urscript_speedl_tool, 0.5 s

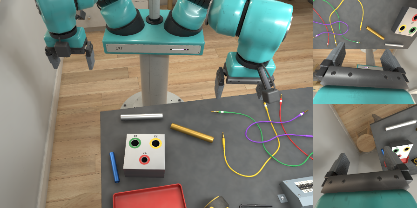R -238 483 552, 0 100 0, 100 0 -2, 92. L 208 456 416, 0 100 0, -100 0 2, 94. Camera 732, 0 77 63, 100 0 0

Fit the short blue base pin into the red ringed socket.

speedl(in_tool([-0.117, 0.066, 0.081, -0.02, -0.20, -0.12]), a=5) # right
rq_move(140) # right
speedl(in_tool([0.000, 0.000, 0.000, 0.00, 0.00, 0.00]), a=5) # left
rq_move(0) # left
